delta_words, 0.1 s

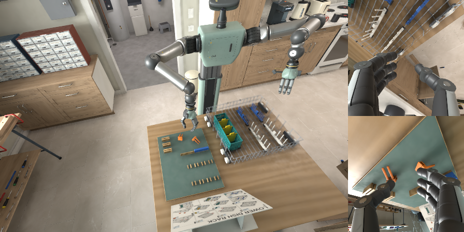R 22 911 684, -9 93 -36, 90 -8 -42, 44, tips 0 -31 145, 23 30 146, 0 30 146, -23 30 146. L 658 713 793, 2 96 -28, 60 21 77, 35, tips 0 27 145, 23 -26 146, 0 -26 146, -23 -26 147. Base. Camera 1014, -7 75 66, 100 10 0

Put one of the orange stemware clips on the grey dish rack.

R left 44 down 11 near 7 tipnear 2 ccw 9 tipleft 4 open 1t500500500i500500500m500500500r500500500 L right 0 tipaway 0 open 1t500500500i500500500m500500500r500500500 B500500500
